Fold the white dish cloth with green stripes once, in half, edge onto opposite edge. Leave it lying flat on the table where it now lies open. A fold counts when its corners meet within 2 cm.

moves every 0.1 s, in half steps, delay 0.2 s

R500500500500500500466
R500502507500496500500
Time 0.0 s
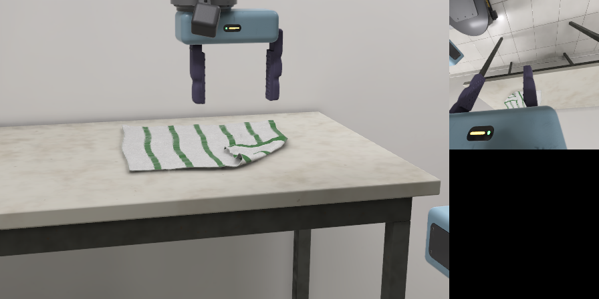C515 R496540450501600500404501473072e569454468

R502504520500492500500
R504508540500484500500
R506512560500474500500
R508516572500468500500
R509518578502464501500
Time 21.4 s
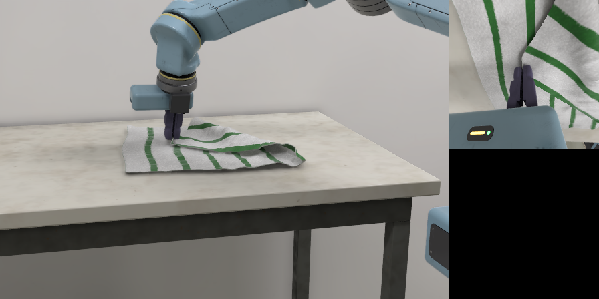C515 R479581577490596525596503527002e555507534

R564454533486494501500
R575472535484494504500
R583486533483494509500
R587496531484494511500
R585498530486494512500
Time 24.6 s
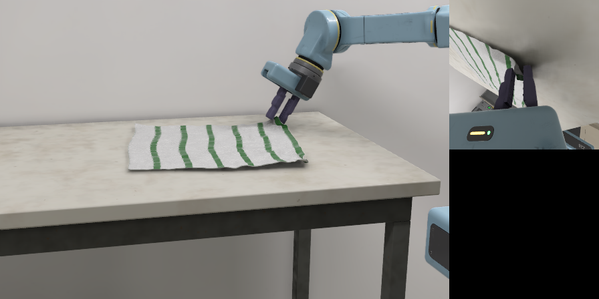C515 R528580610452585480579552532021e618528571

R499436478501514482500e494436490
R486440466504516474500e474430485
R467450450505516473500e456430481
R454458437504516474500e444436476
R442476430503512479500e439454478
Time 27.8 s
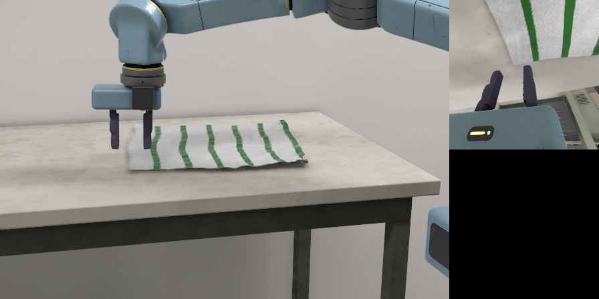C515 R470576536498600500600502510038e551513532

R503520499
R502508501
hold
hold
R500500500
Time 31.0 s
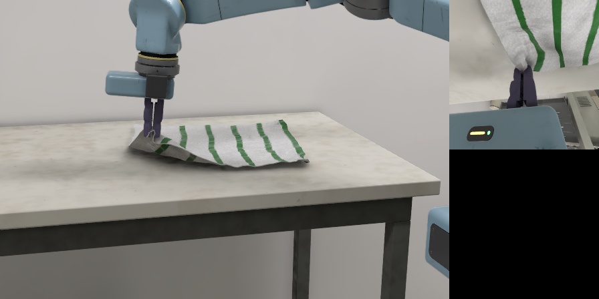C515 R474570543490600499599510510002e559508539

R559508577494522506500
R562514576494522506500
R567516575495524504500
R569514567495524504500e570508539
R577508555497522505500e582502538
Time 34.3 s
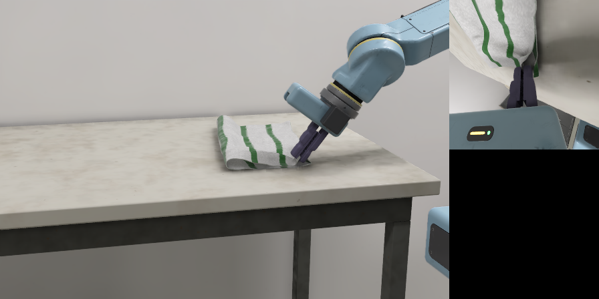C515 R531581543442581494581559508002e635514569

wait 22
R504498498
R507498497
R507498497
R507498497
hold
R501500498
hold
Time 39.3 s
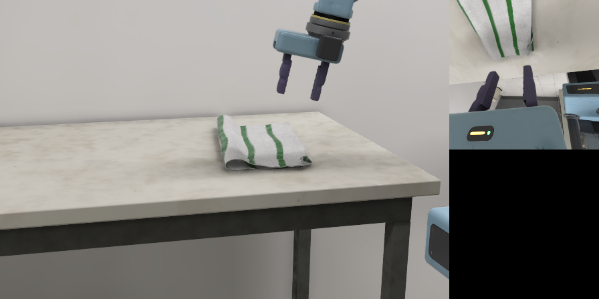C515 R536556547482598498598518509045e623482555

hold
R500498500
hold
hold
R500510496501500498477
R499522490500500496500
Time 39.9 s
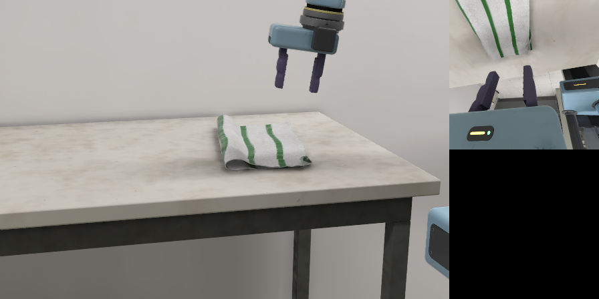C515 R536554547486599499599514510045e621480554

R496540484500500493500
R496556479501500491500e465524512
R497564475502500489500e460528513
R497564475502500489500
R497556477501500491500
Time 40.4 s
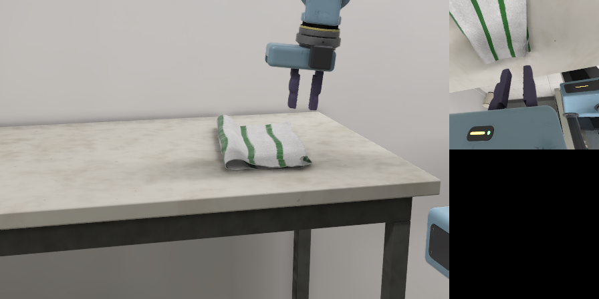C515 R535563544491600499599509510022e616483555

R499544483500500493500
R500528488501500494500
R498518492
hold
R500502500
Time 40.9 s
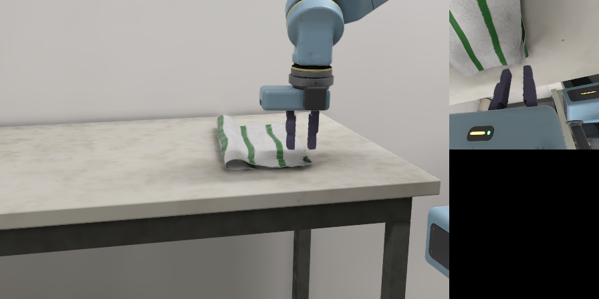C515 R535576538499600500600501510022e606488556

hold
hold
R498506499498500499500
R496514495
R496522495
R499526495500498500500e492522509
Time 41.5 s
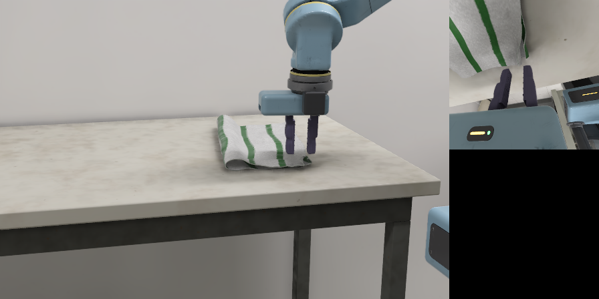C515 R535578538500600500600500510022e605489557

R499522497
R498514499
R500506500
hold
hold
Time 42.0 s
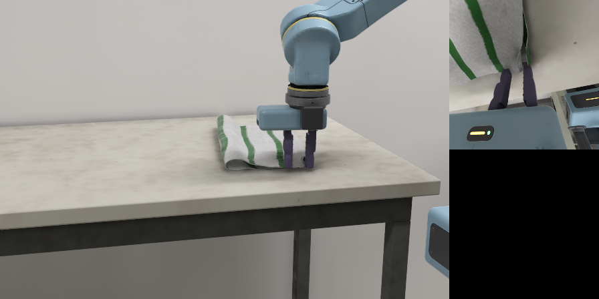C515 R534583537500600500599500510022e603493558

hold
R500500500500500500478
hold
hold
hold
hold
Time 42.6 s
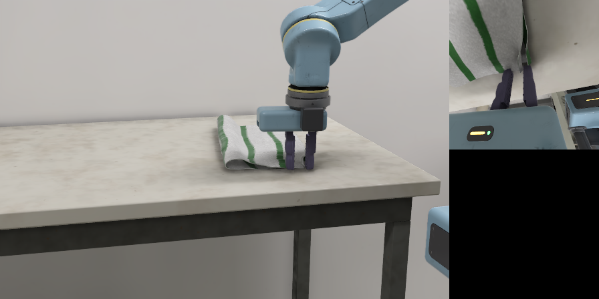C515 R534583537500600500599500510015e603494558

hold
hold
hold
R500488500499500506500
R502474501498500515500
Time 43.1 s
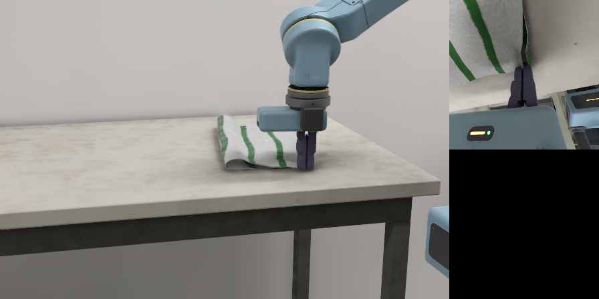C515 R534583537500600500599500510001e603494558

R505468503500502523500
R506470506499502530500
R512480507497500533500
R515490509497500536500e585526518
R512508507497500536500
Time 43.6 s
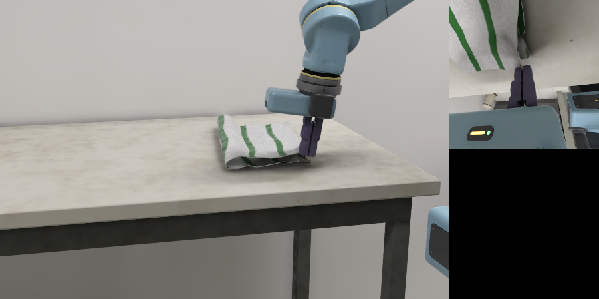C515 R535577537484599499598516509001e614491560

R506522506498500531500
R502524501497500524500
R500520500498498515500
R500512500
hold
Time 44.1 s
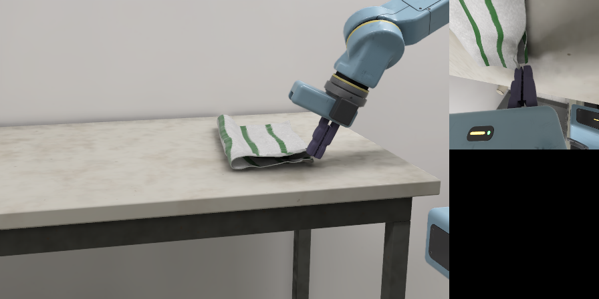C515 R537579539456590496589544509001e631501565

hold
hold
R506490501501502498500
R512476500501502494500
R512464503502500485500
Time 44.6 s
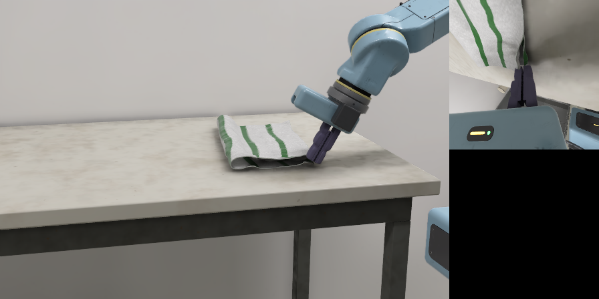C515 R537581539453588495588547509001e632503566

R506460506502500478500
R500460507502500473500e467450478
R499464509501500470500e460460481
R499474506502500478500e468468483
R498484503501500487500
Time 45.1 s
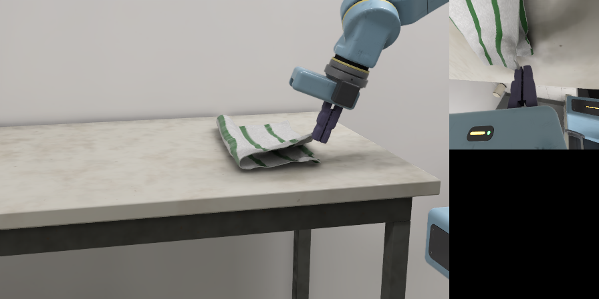C515 R539572540468595497594533509001e629491560

R501490503
hold
hold
hold
R503512499500498504500
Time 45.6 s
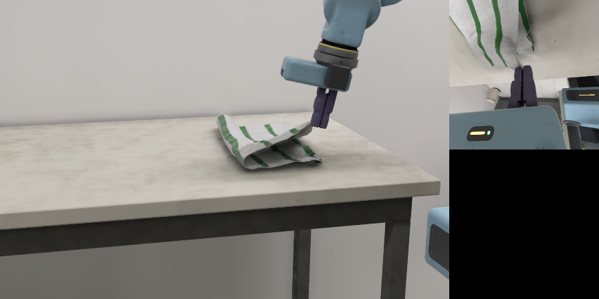C515 R539567541479598498597521510001e624486558

R505522499498496511500
R507532500497492517500
R508538498498492520500
R508540495498494520500
R505536496498498520500e533546519
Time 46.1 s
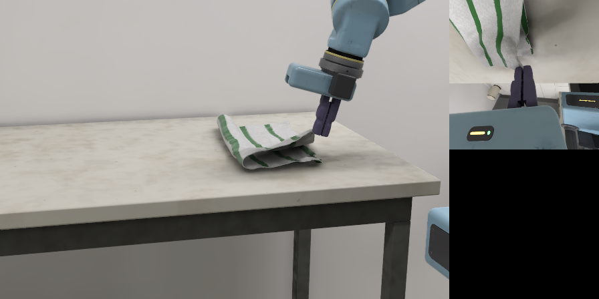C515 R540572541472596496595528513001e628490560

R504528498497500517500
R504520498498500511500
R501510498500500504500
R498502499501500503500
R500500500
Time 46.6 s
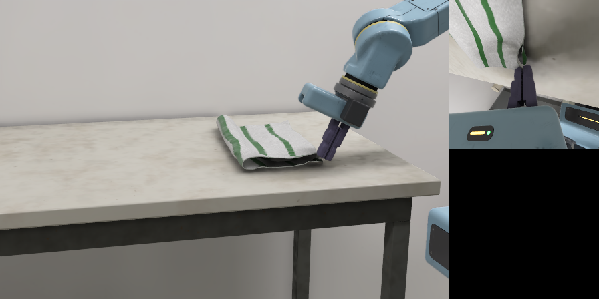C515 R541580540458590493589543514001e635500564

hold
hold
hold
R500500500500500500539
hold
hold
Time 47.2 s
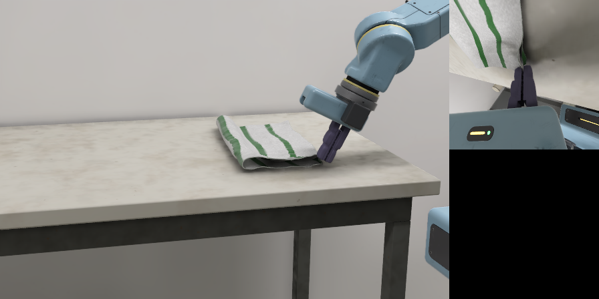C515 R541581540457590493589544514001e635501565

hold
hold
hold
hold
hold
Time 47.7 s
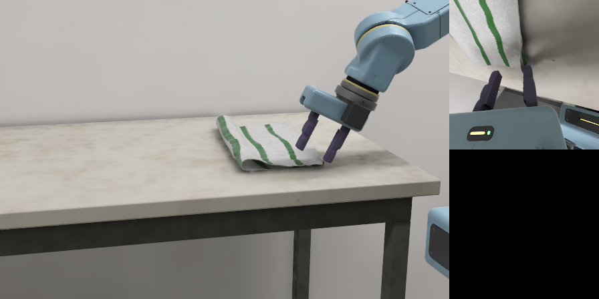C515 R541581540457590493589544514040e635501565

R502494501
R507484500499500497500
R509470501501500491500
R508456507502500485500
R501446514502500480500e483450478
R494440522504500474500e468448476
R491444523505500473500e457450474
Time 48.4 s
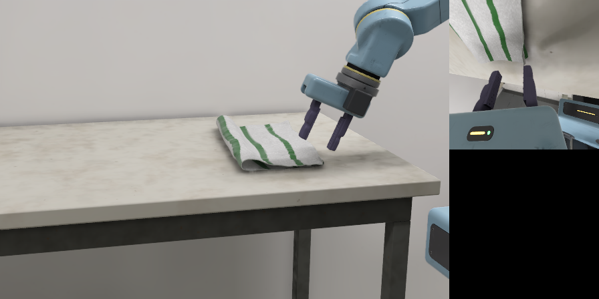C515 R543573541464593494592536514040e634491560

R490450520503500476500
R494462515501500482500
R494474510503500488500
R497486505501500494500
R499496502499500497500
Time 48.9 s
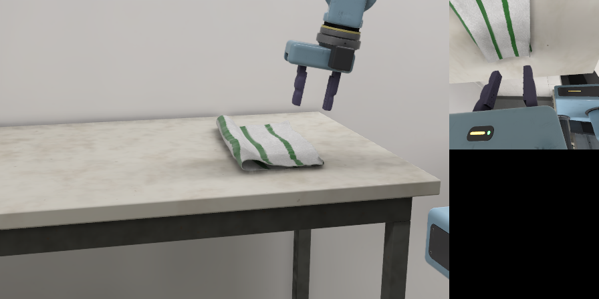C515 R541560547484599497597516515040e625481555

hold
hold
R500500500
R500500507
R500502519503500499500
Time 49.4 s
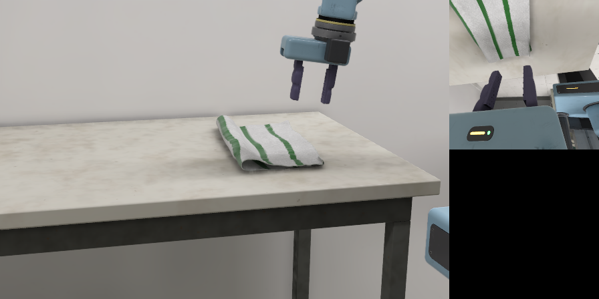C515 R541559547486599497598514515040e624480554

R501504540504500498500
R500504563505500496500
R501506580506500494500e494516510
R500508591508500495500e490520513
R499508595508500495500e486520512
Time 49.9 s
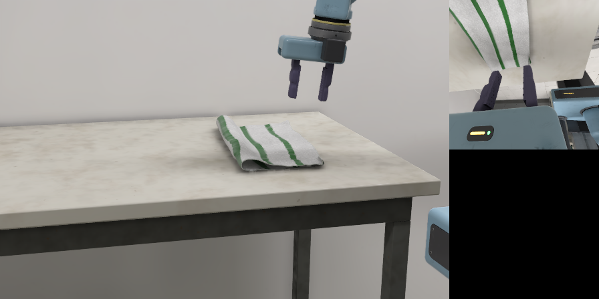C515 R540559558488599500598511516040e624481555

R500506598508500495500e481520512
R502506599508500495500e478520510
R499508595508500495500e475524511
R499508592509500493500e472528511
R500506591508500495500
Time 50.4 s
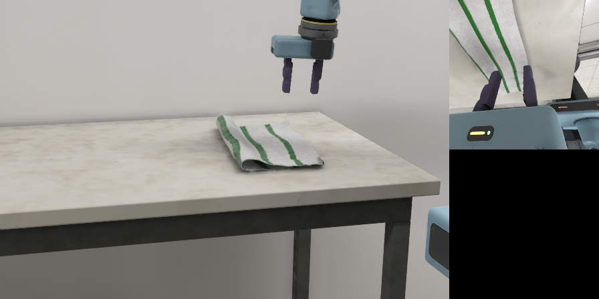C515 R540562584493600507598506516040e619487558

R501506580508500495500
R500504563507500497500
R499502548505500499500
R499502532
R500500516503500499500
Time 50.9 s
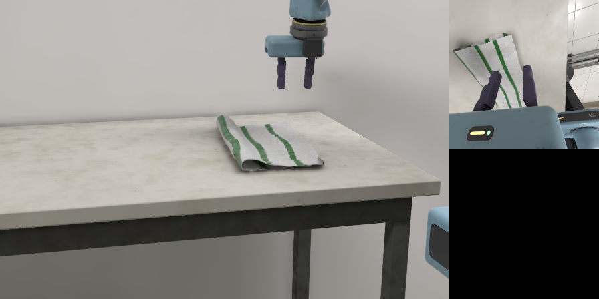C515 R539563605497599513599501516040e611494560

R499500506501500498500
hold
hold
hold
hold
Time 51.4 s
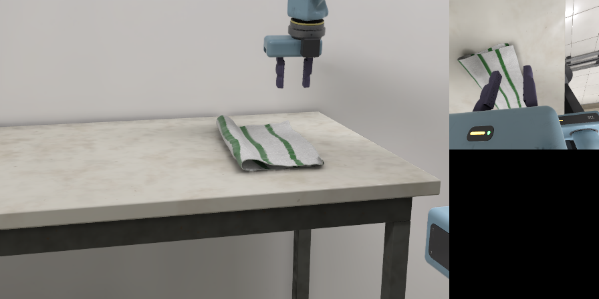C515 R539564609498599514599500516040e609496561

hold
hold
hold
hold
hold
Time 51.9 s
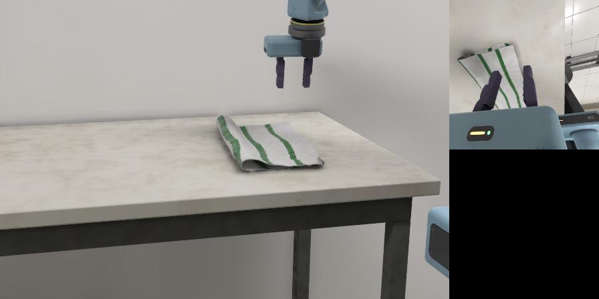C515 R539563609498599514599500516040e609496561

hold
hold
hold
hold
hold
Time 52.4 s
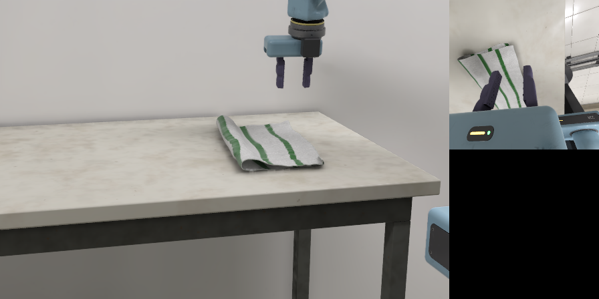C515 R539563609498599514599500516040e609496561

done
